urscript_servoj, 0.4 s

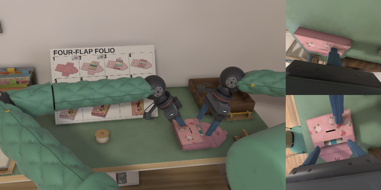R joints 101 26 -97 108 -71 67 -31, 663 110 54, -12 32 -94, 94 34 0, 90. L joints 104 65 -104 125 102 -51 -14, 666 197 44, 20 -54 -82, 94 34 0, 0. Torso joints 448. Camera -221 202 733, 83 14 -54, 19 -98 3
servoj([1.7682, 0.4511, -1.6920, 1.8812, -1.2401, 1.1758, -0.5494]) # right
rq_move(46) # right
servoj([1.8234, 1.1284, -1.8184, 2.1739, 1.7847, -0.8891, -0.2507]) # left
rq_move(255) # left
set_torso([0.448])

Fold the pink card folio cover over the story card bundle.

servoj([1.7769, 0.4533, -1.6799, 1.8613, -1.2443, 1.2509, -0.8591]) # right
rq_move(139) # right
servoj([1.8230, 1.1255, -1.8220, 2.1735, 1.7802, -0.8926, -0.2466]) # left
set_torso([0.446])
